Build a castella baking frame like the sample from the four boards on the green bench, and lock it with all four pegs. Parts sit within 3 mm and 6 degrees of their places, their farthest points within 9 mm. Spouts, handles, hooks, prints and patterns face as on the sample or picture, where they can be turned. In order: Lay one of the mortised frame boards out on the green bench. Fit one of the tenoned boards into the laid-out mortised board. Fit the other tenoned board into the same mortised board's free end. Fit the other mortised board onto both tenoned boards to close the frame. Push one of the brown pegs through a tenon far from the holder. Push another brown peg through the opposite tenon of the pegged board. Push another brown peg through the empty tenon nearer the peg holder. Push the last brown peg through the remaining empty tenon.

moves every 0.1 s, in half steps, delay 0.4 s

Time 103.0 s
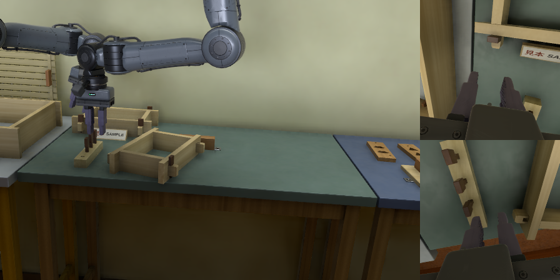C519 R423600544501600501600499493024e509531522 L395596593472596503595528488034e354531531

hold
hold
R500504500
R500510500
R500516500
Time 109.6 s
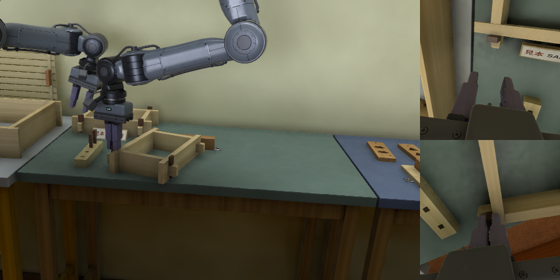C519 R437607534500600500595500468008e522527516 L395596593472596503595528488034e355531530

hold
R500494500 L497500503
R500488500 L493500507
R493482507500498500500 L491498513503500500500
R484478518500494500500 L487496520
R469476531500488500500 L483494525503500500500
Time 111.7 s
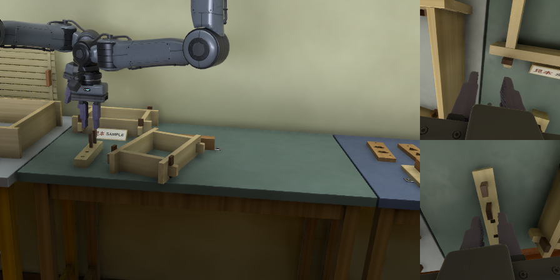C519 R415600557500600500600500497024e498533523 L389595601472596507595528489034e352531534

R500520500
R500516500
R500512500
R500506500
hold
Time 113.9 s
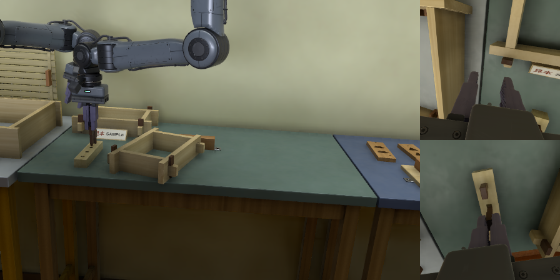C519 R415601558500600501600501497008e499532523 L389595601472596507595528489034e352531534

R590496555501520499500
R590498555501520499500
R580498552501516499500
R567500542501514499500
R550500532500512500500
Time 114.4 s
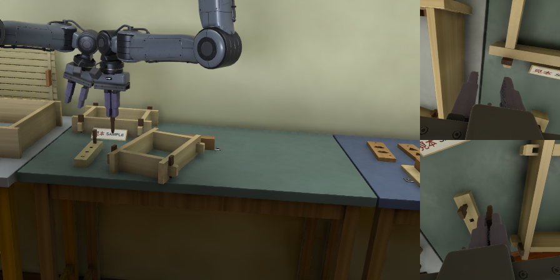C519 R432593569500600500599500484008e506531516 L389595602472596507595528489034e352531534

R534500523500508500500
R518500513
R509500505
hold
hold
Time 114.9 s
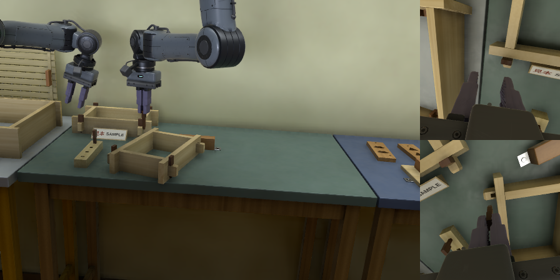C519 R451592580501600501596500471008e506530509 L389595602472596507595528489034e352531534

hold
R499502501
R497506500
R497512500501500501500
R497518500
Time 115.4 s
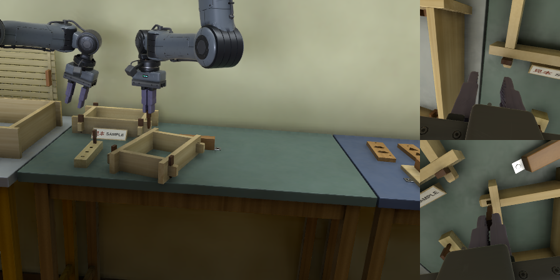C519 R454592583501600501595500468008e505530508 L389595601472596507595528489034e352531534

R499522499
R500524500
R500524500
R500526500
R500532500
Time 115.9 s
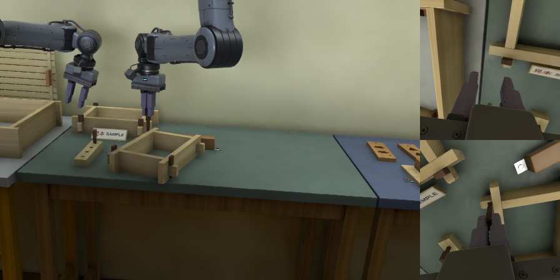C519 R454595583500600501595500468008e505530508 L389595602472596507595528489034e352531534

R500538500
R500536500
R501532499
R501524499
R500518500
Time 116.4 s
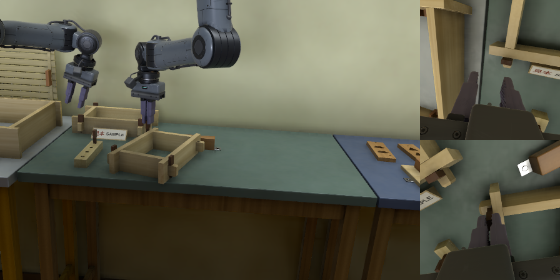C519 R454602583500600501595500468008e504530509 L389595602472596507595528489034e352531534

R500510500
R501504499
R501502499
R501500499
hold
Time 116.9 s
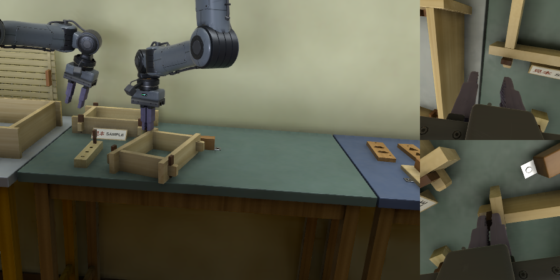C519 R454607583500600501595500468008e503530509 L389595602472596507595528489034e352531534

R499500499
hold
hold
R500500500500500500516
hold
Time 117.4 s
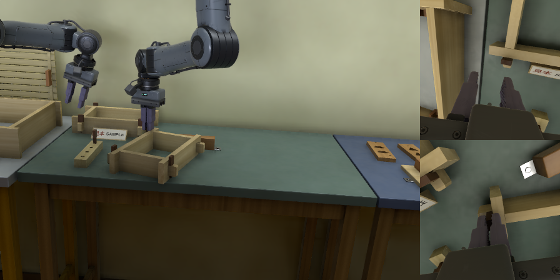C519 R454607583500600501595500468008e503530509 L389595602472596507595528489034e352531534

hold
hold
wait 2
R500498500
R500490500 L496500502
R497480497 L492500506
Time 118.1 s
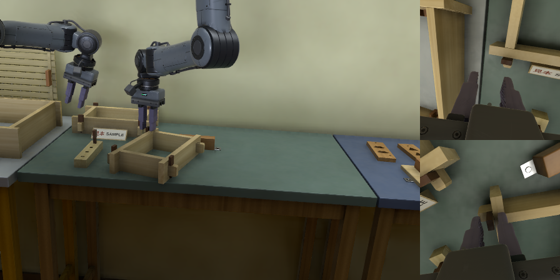C519 R454607583500600501595500468024e503530509 L389595602472596507595528489034e352531534

R484472494500498500500 L490500507
R465470487499492501500 L490500507
R440478480499486501500 L493500505
R418488468500482500500 L496500502
R405496462500480500500
R401500460499480499500
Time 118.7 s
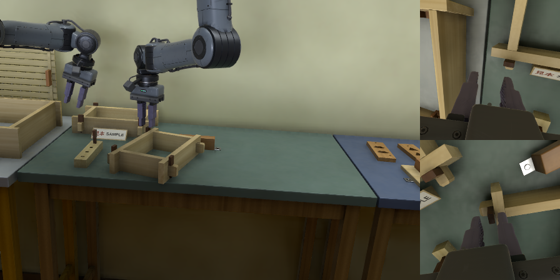C519 R453604582500600501595500468024e504530509 L388595602472596507595528489034e352531534

R401500463499480499500
R412500468499480501500
R435500476499486501500
R458500483499492501500
R480500492500496500500
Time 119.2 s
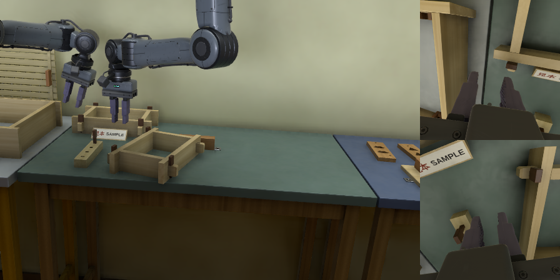C519 R433600574500600501599500483024e502532519 L387595603472596507595528489034e351531534

R496500496500498500500
hold
hold
R499506501
R499510501
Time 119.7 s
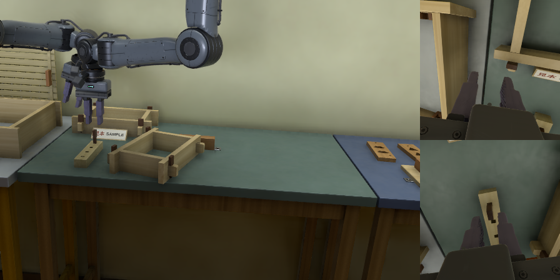C519 R415600568500600500600500496024e494533525 L387595603472596507595528489034e351531534

R500514500
R500520500
R500522500
R500520500
R500516500
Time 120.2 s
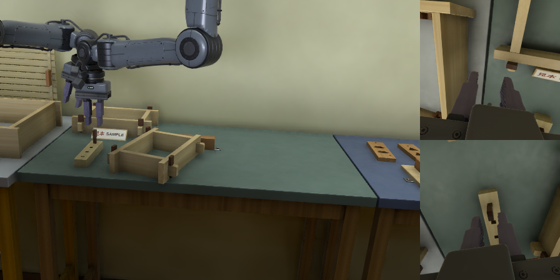C519 R415601568500600500600500497024e493533524 L387595603472596507595528489034e351531534

R500512500
hold
hold
hold
R500500500500500500476
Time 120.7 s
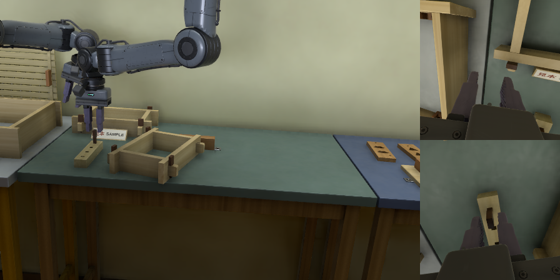C519 R415606568500600500600500497024e492533524 L387595603472596507595528489034e351531534

hold
hold
hold
hold
hold
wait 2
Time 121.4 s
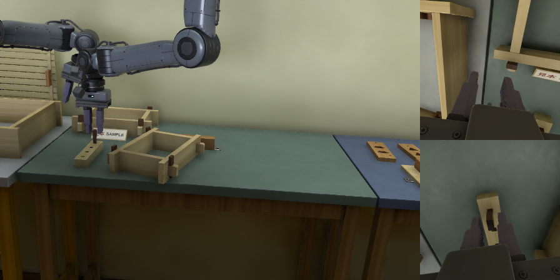C519 R415607568500600500600500497021e492533524 L387595603472596507595528489034e351531534

R500494500
R500484500
R500470500
R503454500
R516446501500502500500
R537450501500504500500
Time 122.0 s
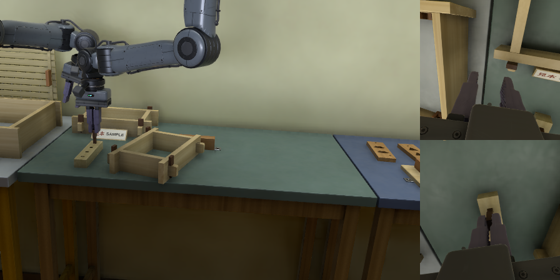C519 R415606568500600500600500497008e492533524 L387595603472596507595528489034e351531534

R562460500500506500500
R586472500499508499500
R602480501499510499500
R606484502500512500500
R608486501501512499500
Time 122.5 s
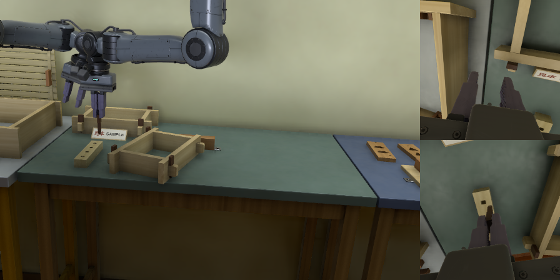C519 R420593568499600500600501495008e498533523 L387595603472596507595528489034e351531534

R608490501501512499500
R609496502500512500500
R608504501500512500500
R606510502501510499500
R608514504501510499500
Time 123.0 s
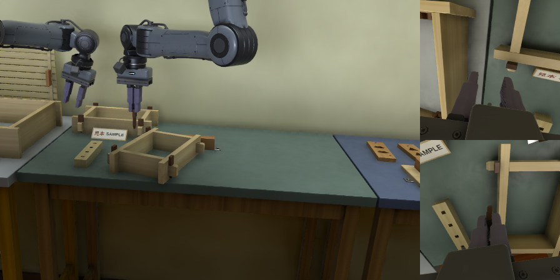C519 R449588568500600500599500485008e513528508 L387595603472596507595528489034e351531534

R606516502500512497500
R599514501500512497500
R581512504501508499500
R555510502500506500500
R530506500
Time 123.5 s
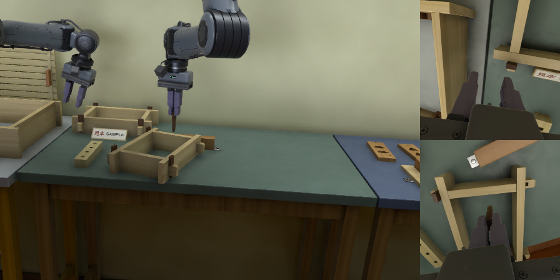C519 R476589569499600500597501475008e507521485 L387595603472596507595528489034e351531534

hold
R501502501
hold
hold
hold
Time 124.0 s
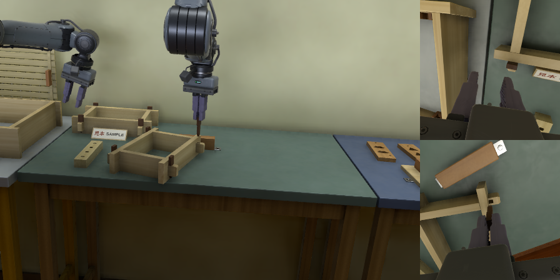C519 R495592569500600500595500468008e489520480 L387595603472596507595528489034e351531534

R499502499
R499508499
R500514500501500501500
R500518500
R499520499
R500522500
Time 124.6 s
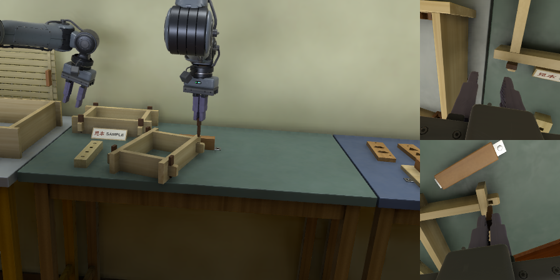C519 R495593569500600500595500468008e489520481 L387595603472596507595528489034e351531534

R501526501
R500528500e507504504
R499530499e509504505
R500534500e499504507
R497536500e499504507
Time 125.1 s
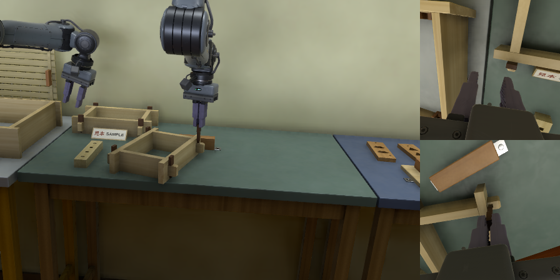C519 R495597569500600501595501469008e487520481 L387595603472596507595528489034e351531534

R497532500e500504506
R497524500
R497516500
hold
R499506499
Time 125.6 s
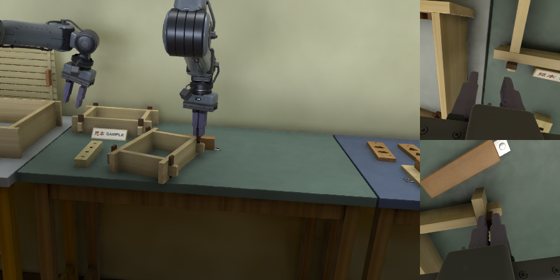C519 R495604569500600501595500468008e488521483 L387595603472596507595528489034e351531534

R499502499
R499500499
hold
hold
hold
hold
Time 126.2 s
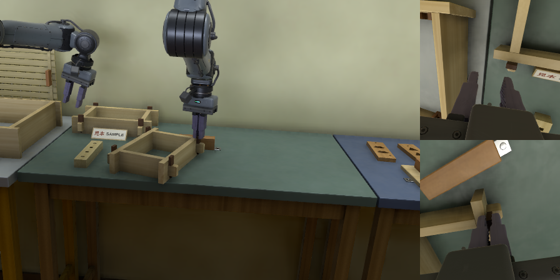C519 R495607569500600501595500469008e489522484 L387595603472596507595528489034e351531534

hold
hold
R497500497500502500516
hold
hold
R499500501
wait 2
R500494500 L500496500
R500486500 L500490500
